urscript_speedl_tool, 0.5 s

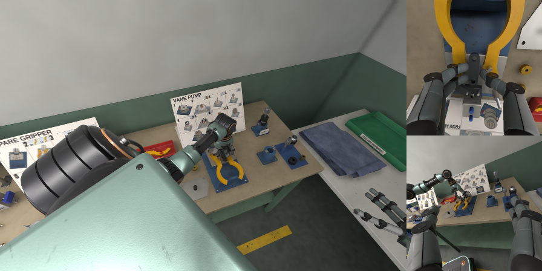R 514 554 177, -56 16 81, 80 33 50, 126, tips 0 -75 146, 12 74 147, -12 74 147. L 99 743 482, 5 100 2, -94 5 -34, 19, tips 0 18 145, 12 -18 146, -12 -18 146. Base. Head 46 51. Camera 1701, 0 77 63, 100 0 0

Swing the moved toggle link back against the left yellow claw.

speedl(in_tool([0.000, 0.000, 0.000, 0.00, 0.00, 0.00]), a=5) # right
rq_move(0) # right
set_thumb([0.000, 0.000, 0.000]) # right
set_index([0.000, 0.000, 0.000]) # right
set_middle([0.000, 0.000, 0.000]) # right
speedl(in_tool([0.000, -0.001, 0.001, 0.00, 0.00, 0.00]), a=5) # left
rq_move(255) # left
set_thumb([0.000, -0.050, -0.025]) # left
set_index([0.000, 0.038, -0.015]) # left
set_middle([0.000, 0.037, -0.015]) # left
set_base([0.000, 0.000, 0.000])
set_head([0.00, 0.00])
